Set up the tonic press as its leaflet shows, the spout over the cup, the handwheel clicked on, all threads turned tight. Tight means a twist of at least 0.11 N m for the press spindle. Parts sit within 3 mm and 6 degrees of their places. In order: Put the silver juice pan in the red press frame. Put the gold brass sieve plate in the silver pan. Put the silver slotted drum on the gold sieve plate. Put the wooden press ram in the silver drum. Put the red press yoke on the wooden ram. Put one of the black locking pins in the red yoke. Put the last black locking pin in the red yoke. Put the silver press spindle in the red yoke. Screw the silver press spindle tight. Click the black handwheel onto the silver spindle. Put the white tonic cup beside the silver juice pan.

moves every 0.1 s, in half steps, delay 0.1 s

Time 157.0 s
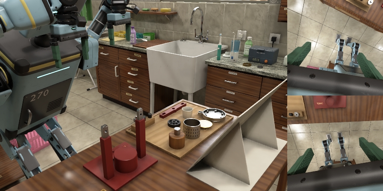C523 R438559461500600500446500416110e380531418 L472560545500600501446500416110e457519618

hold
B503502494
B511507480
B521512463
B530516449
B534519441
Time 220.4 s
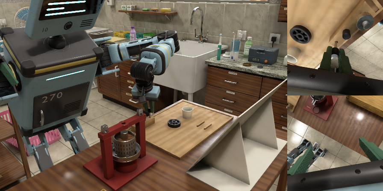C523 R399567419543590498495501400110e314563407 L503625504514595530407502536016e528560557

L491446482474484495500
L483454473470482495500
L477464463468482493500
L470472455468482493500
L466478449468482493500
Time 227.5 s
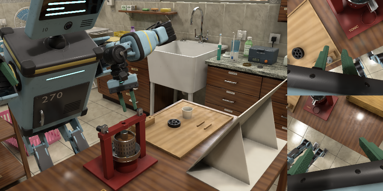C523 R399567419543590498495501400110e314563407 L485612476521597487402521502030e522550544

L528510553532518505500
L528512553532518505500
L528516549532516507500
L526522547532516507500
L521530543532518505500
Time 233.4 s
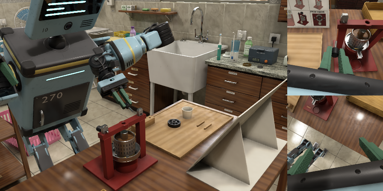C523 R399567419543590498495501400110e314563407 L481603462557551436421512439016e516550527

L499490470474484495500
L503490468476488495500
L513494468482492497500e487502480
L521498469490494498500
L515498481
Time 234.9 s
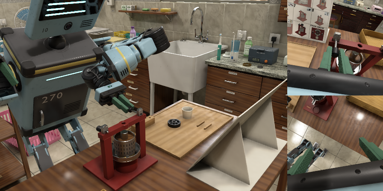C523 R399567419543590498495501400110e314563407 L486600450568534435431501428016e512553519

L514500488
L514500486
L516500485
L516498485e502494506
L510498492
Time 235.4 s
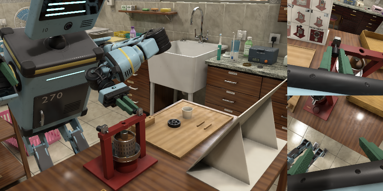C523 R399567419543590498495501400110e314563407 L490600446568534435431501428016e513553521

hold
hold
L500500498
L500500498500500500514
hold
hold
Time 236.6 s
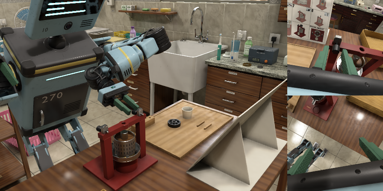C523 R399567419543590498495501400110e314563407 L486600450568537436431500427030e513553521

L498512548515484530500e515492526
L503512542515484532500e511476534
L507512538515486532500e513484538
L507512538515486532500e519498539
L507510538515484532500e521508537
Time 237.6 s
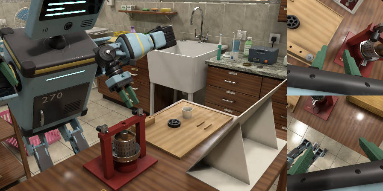C523 R399567419543590498495501400110e314563407 L488606473545585471458491410038e523555540

L505510538515486532500
L505512538515484532500
L503516536517484531500e511514534
L503522534517486529500
L501532530515486530500
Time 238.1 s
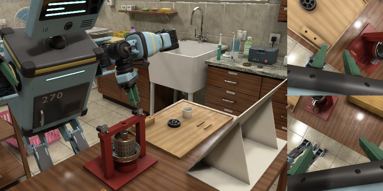C523 R399567419543590498495501400110e314562407 L489610484520597489473495404038e527560551

L501542526513486530500
L501544518511490522500
L498540510508494514500
L498522502
L500506500500498502500
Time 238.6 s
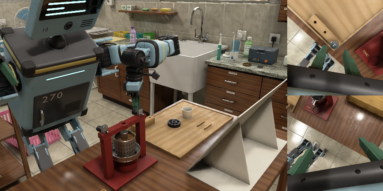C523 R399567419543590498495501400110e314563407 L489620489501600501483501401038e529567555

hold
L500500502500500500500
L500504500
L498518500
L496532502
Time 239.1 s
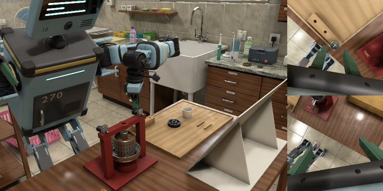C523 R399567419543590498495501400110e314563407 L489621489500600500484500401038e529568555

L498538502502500500500
L500538500
L500534500
L500528500e500506498
L500518500
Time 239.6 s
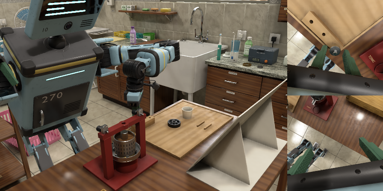C523 R399567419543590498495501400110e314563407 L488631489500600501484501401038e529573554

hold
hold
L500500500500500500462
hold
hold
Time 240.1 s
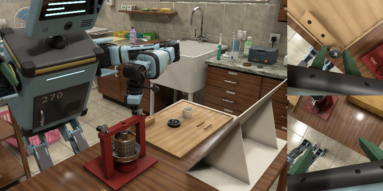C523 R399567419543590498495501400110e314563407 L488633489500600501484501401027e529573554

hold
hold
hold
L500476502
L500448502
L500420500
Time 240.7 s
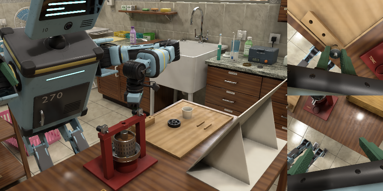C523 R399567419543590498495501400110e314563407 L488627489500600501484501401024e529570554

L500400496
L498392492500498500500e490444496
L498390490500494500500
L495392482500490500500
L495398470500484500500
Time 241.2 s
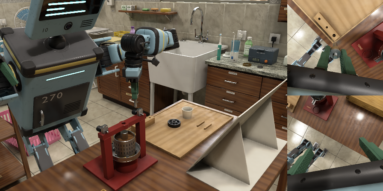C523 R399567419543590498495501400110e314563407 L488598487501600501488501401024e526556552

L492414452500476500500
L490434438500468500500
L490452430500464500500e468460443
L491466426500462500500e464464441
L491476426498462500500
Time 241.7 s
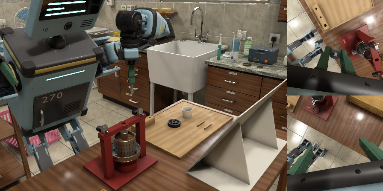C523 R399567419543590498495501400110e314563407 L486581470500600502519502402024e518545537

L490482428498462498500
L490488428498462498500
L490494428500462500500
L492500428500462500500
L489502426498462500500
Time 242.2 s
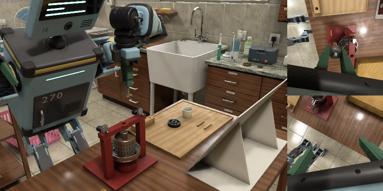C523 R399567419543590498495501400110e314563407 L483578450500600502553501415024e507542520

L490502428498462500500
L490504430500464500500
L492518432500466498500
L492534438498468498500
L495544460498478500500e479514473
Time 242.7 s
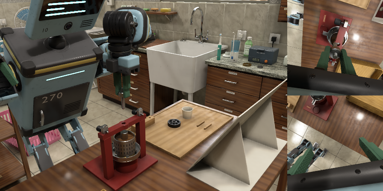C523 R399567419543590498495501400110e314563407 L481582431501600501578500437024e494544505

L499544484e500514490
L502526496500498500500
hold
L498500500
L498500502
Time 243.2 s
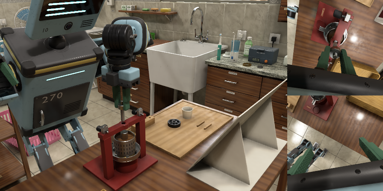C523 R399567419543590498495501400110e314563407 L480588429500600501581500441024e494546503

hold
hold
L502502500500500498500
L504504500
L504508500
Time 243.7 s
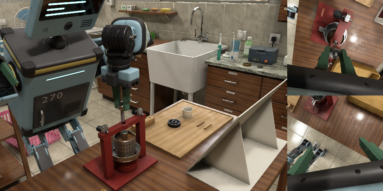C523 R399567419543590498495501400110e314563407 L481589429501600501581499441024e494546504

L502510502
L500512502
L500512500
L500514500
L500514500
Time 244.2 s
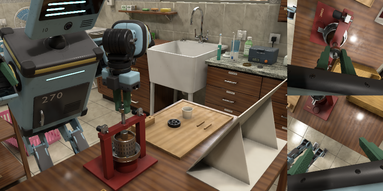C523 R399567419543590498495501400110e314563407 L481592429501600501580499441024e496548504

L500512500
L500510500
L500506502
L500502502
hold
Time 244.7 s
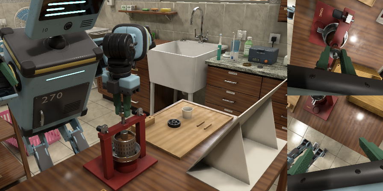C523 R399567419543590498495501400110e314563407 L481594429501600501581499441024e496549504

hold
L500502502500546502500
L500504502500590502500e506510498
L500504502500606500500
L500506502500608500500
L502506502502608500500e504512498
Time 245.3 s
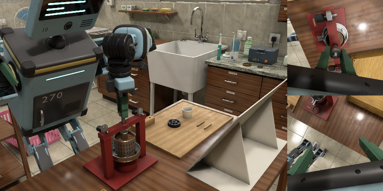C523 R399567419543590498495501400110e314563407 L481594429501600500520500402024e497551503

L502506502502608502500
L502506502502608502500
L500506502502608500500e502510500
L500508502500608500500
L502508502502608500500
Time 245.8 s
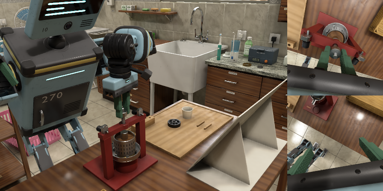C523 R399567419543590498495501400110e314563407 L481594429501600500427501431024e498554503

L502508502502610500500e502510498
L502508504502610500500e504510500
L502508504502608500500e504510500
L502508502502608500500e502508500
L502508502502608500500e502510500
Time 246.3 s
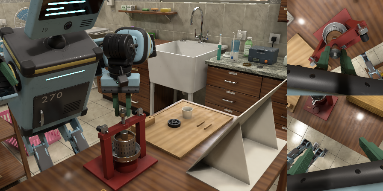C523 R399567419543590498495501400110e314562407 L481594429501600500404501527024e498556502

L502508504502608500500e504514500
L502508504502608500500e504512500
L502508504502608500500e504510502
L502508504502608500500e502510498
L502508504502608500500e502508498
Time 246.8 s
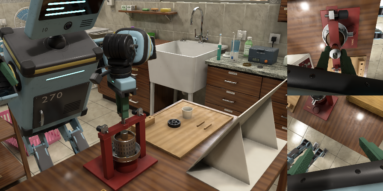C523 R399567419543590498495501400110e314563407 L481595429501600500472500596024e498558502

L502508504502608500500e502506498
L502508504502608500500e504510502
L502508504502608500500e502508498
L502506504502608500500
L502506504502610500500
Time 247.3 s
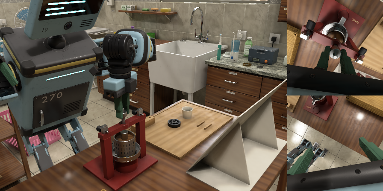C523 R399567419543590498495501400110e314563407 L481595429501600500567499574024e499559501

L502506504502608500500
L502504504502608500500e502504502
L502504504502600500510
L502504504502564500500
hold
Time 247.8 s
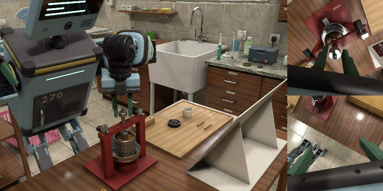C523 R399567419543590498495501400110e314563407 L481595429501600501600499496034e499561501

hold
L500500498500492500500
L500500500500454500500
L500500500500414500500e500492504
L500500500500396500500
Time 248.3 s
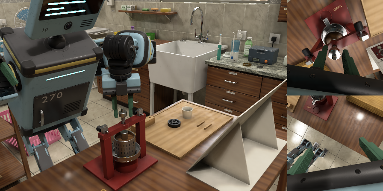C523 R399567419543590498495501400110e314563407 L481595429501600501596499528034e499560501

L500500500500392500500
L500500500500390500500
L500500500500390500500e500492502
L500500500500392500500
L500500500500392500500
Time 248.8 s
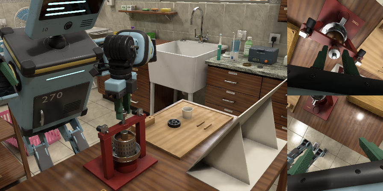C523 R399567419543590498495501400110e314562407 L481595429501600501525499597034e499559502

L500500500500392500500e500496502
L500500500500392500500
L500500500500390500500e498488500
L500500500500390500500
L500498500500392500500
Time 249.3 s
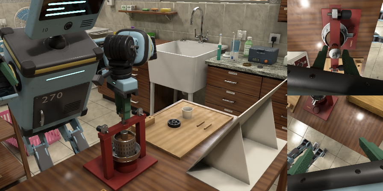C523 R399567419543590498495501400110e314563407 L481595429501600500429500571034e499557502

L498500500502392500500
L500500500502392500500e496490500
L500500500500392500500
L500498500500392500500
L500502500500392500500e498490502
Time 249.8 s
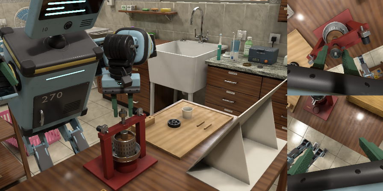C523 R399567419543590498495501400110e314562407 L481595429501600501403501476034e498556502

L500502500500390498500
L500500500500390500500
L500498500500392500500
L500500500500392500500e498488504
L498500500500392500500
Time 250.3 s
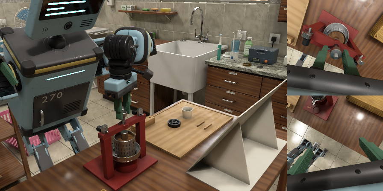C523 R399567419543590498495501400110e314562407 L481595429501600501471501404034e498553503

L500500500500392500500
L500500498500392500500e496488504
L500500500500392500500
L500498500500392498500
L500498500500398500500
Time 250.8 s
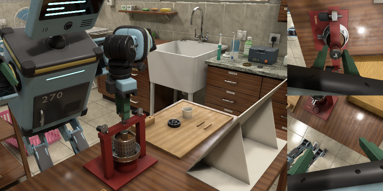C523 R399567419543590498495501400110e314563407 L481595429501600501567500426034e497550504

L500500500500436500500e498492504
hold
L500500500500498500500
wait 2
L498498500
L498496500498500500465
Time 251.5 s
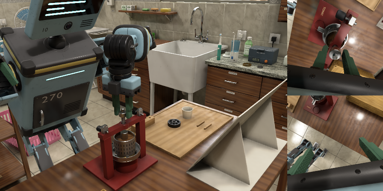C523 R399567419543590498495501400110e314563407 L481595429501600501585500448034e497549504

hold
hold
hold
L498500500500508500500
L498502500500546500500
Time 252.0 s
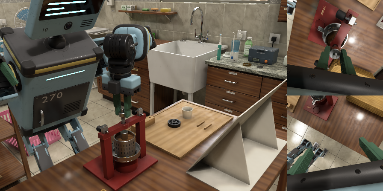C523 R399567419543590498495501400110e314563407 L481595429501600500586500448025e497549504

L498502500500586500500e502508496
L500504500500606500500
L498504500500610502500
L498504500500608502500e504512498
L498506500500608502500
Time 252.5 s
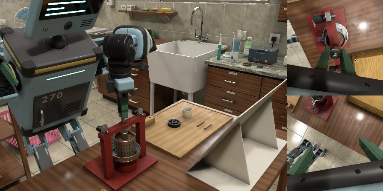C523 R399567419543590498495501400110e314563407 L481595429501600500517500401025e498552503

L498506502500610500500
L498506502500610500500e504508498
L498506502502608502500
L498506502502608502500
L500506502500610502500
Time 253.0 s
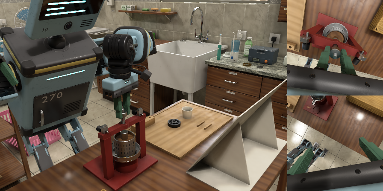C523 R399567419543590498495501400110e314563407 L481595429501600501424501435024e498555502

L500506502500610502500e506510504
L500506504500608502500
L500506504500608502500
L500506504500608502500e506512500
L500506504502610502500
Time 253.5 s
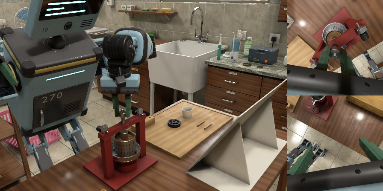C523 R399567419543590498495501400110e314563407 L481595429501600500405501532024e498557502

L500506504502610500500e502506500
L502506504500608500500
L502506504500608502500
L502506504502608500500e502506500
L502506502502608500500
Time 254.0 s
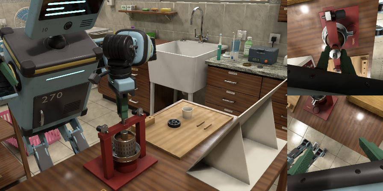C523 R399567419543590498495501400110e314563407 L480595429501600500479500598024e499559502

L502506502500610500500
L502506502500610500500
L502504502500608500500e502502500
L502504502500608500500
L502504502500608500500
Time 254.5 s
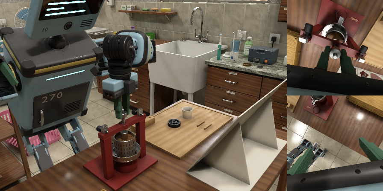C523 R399567419543590498495501400110e314563407 L480595429501600501574499568024e499560501

L502502502500608502500e502504498
L502502500500602502510
L500502500500564502500
hold
L500500500
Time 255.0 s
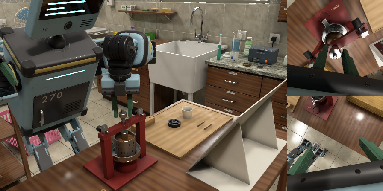C523 R399567419543590498495501400110e314562407 L481595429501600501600499495034e499561501

L500500500498492500500
L500500500498454500500
L502500500500414500500e500492502
L500500500502396500500
L500498500500390500500
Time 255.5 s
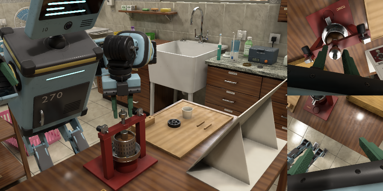C523 R399567419543590498495501400110e314563407 L481596429501600501593499537034e499560501

L500500500500390500500
L502500500500392500500e500492502
L500500500500392500500
L500500500500392500500
L500500500502392500500e496492498
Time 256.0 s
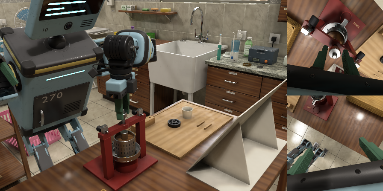C523 R399567419543590498495501400110e314563407 L481595429501600500515500599034e499560502

L500500500502390500500
L500498500500392500500
L500500500500392500500e500492504
L500500500500392500500
L500500500500392500500
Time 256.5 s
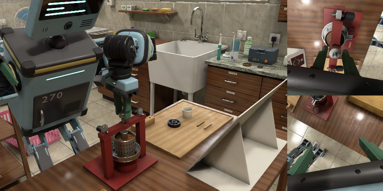C523 R399567419543590498495501400110e314563407 L481595429501600501423500563034e499557502

L500500500500392500500e500494504
L500500500500390500500
L500500500500390500500e498488502
L500500500500392500500
L500500500500392500500
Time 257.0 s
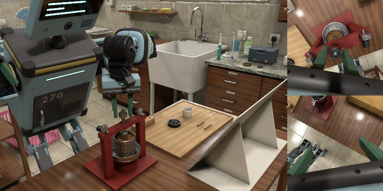C523 R399567419543590498495501400110e314563407 L481595429501600501403501475034e498556503

L500500500500392500500
L498500500500392500500e498488506
L498500500500392500500
L500498500500390502500
L500500500500390502500e498488504
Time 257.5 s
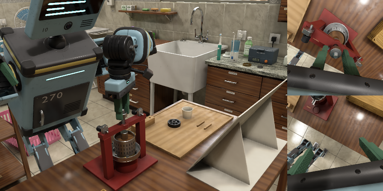C523 R399567419543590498495501400110e314563407 L481595429501600501471501404034e498553503

L500500500500392500500
L500500500500392498500
L500500500500392500500
L500500500500400500500e496486504
L500500500500438500500
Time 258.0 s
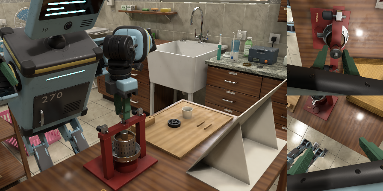C523 R399567419543590498495501400110e314563407 L481595429501600501574500433034e497550504

L500498500500478500500
hold
hold
L500500500500500500465
hold
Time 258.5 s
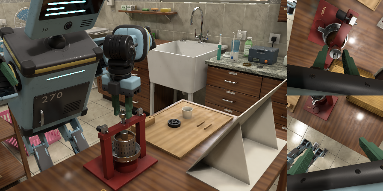C523 R399567419543590498495501400110e314563407 L481595429501600501586500448034e497549504

hold
hold
L498502500500508500500
L498502500500546500500
L498502500500588500500
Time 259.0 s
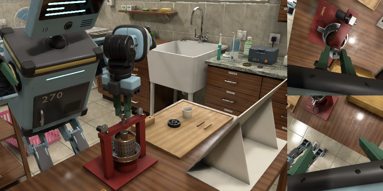C523 R399567419543590498495501400110e314563407 L481595429501600501582500443024e497550504

L498504500500606500500e506514500
L498504500500610502500
L498506500500610502500e504510500
L498506502500610502500
L498506502500610500500
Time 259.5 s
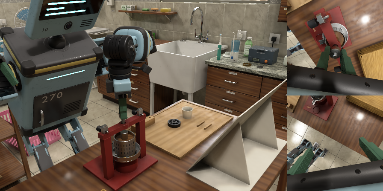C523 R399567419543590498495501400110e314563407 L481595429501600501497501400024e498553503

L498506502500610500500
L498506502500610502500e504510498
L498506502502610502500
L500506502502610502500
L500506502500610502500e504508498
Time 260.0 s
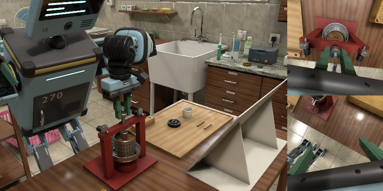C523 R399567419543590498495501400110e314563407 L481595429501600500412501452024e498556502

L500506504500610500500
L500506504500610500500
L500506504502610502500
L500506504502610502500e502508500
L500506504500610500500
